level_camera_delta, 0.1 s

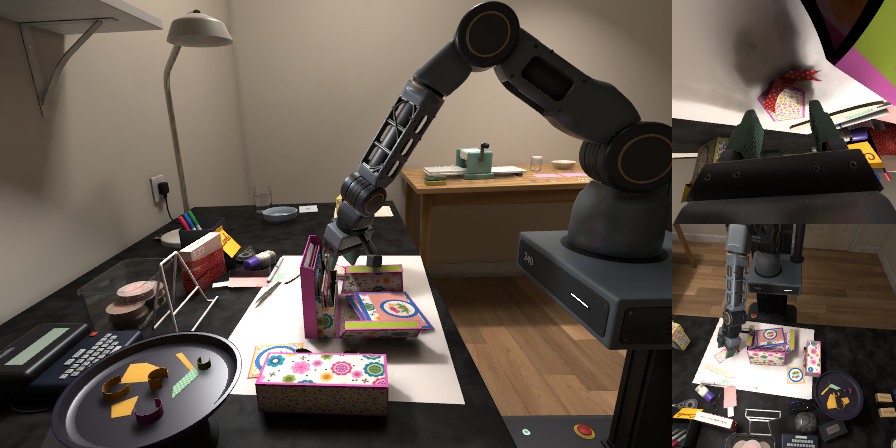R -7 325 796, -29 90 33, -75 0 -66, 58. Camera 352, -1 28 96, 100 4 0

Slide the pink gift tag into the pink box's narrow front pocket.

R499509500500500500500
